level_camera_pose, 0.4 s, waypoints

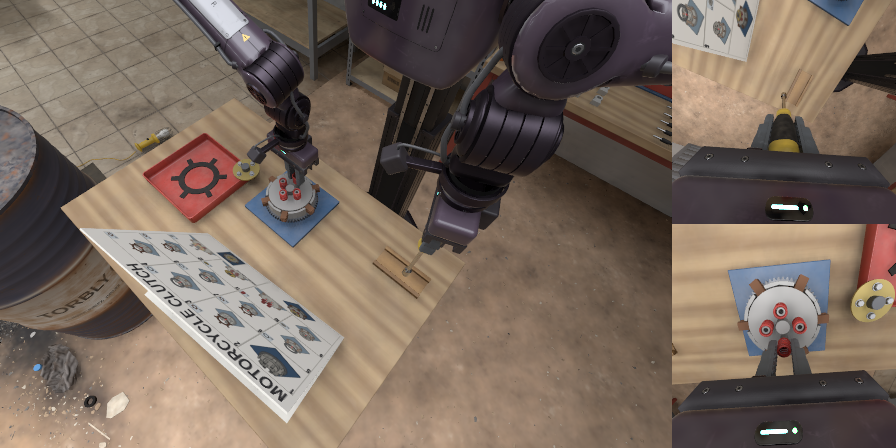R -72 595 449, 0 100 0, -76 0 65, 19. L 158 397 197, 1 100 0, 35 0 93, 29. Base. Camera 1539, 4 88 47, 100 -4 0
R482649362500600500424500565019 L540599299501600500535500593029 B500500500

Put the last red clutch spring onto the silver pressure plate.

R482651362500600500424500566000 L540599299501600500535500593000
